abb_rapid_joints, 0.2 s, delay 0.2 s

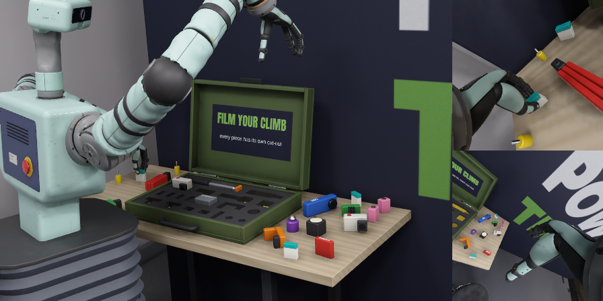R joints 22 121 20 86 150 -107 46, 377 -445 526, 0 0 -100, 100 0 0, 81, tips 13 -10 103, 18 89 104, 3 90 105. L joints 57 85 -80 108 54 -59 105, 479 414 41, 0 0 -100, -91 -42 1, 18, tips 13 -24 105, 18 -55 106, 3 -55 106. Torso joints 283. Base. Camera -648 -1624 780, 57 77 -29, 79 -61 -6
T_ROB_R: MoveAbsJ [21.9,121.0,19.6,86.3,149.6,-107.1,46.3], vmax, fine, tool0;
T_ROB_R: g_MoveTo 80.6;
T_ROB_R: Set_thumb [12.6,-10.3,103.3];
T_ROB_R: Set_index [17.8,89.0,104.3];
T_ROB_R: Set_middle [3.4,89.6,105.3];
T_ROB_L: MoveAbsJ [57.1,84.6,-79.9,107.9,54.4,-59.0,105.2], vmax, fine, tool0;
T_ROB_L: g_MoveTo 18.3;
T_ROB_L: Set_thumb [12.9,-24.0,104.7];
T_ROB_L: Set_index [17.5,-54.8,105.7];
T_ROB_L: Set_middle [3.4,-55.2,105.5];
Set_torso [282.8];
Set_base [0.0,0.0,0.0];

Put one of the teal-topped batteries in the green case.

T_ROB_L: MoveAbsJ [56.7,84.3,-79.9,107.6,53.8,-58.8,105.5], vmax, fine, tool0;
T_ROB_L: g_MoveTo 0.0;
T_ROB_L: Set_thumb [12.9,-28.9,104.2];
T_ROB_L: Set_index [17.5,-47.1,105.7];
T_ROB_L: Set_middle [3.4,-46.0,105.6];
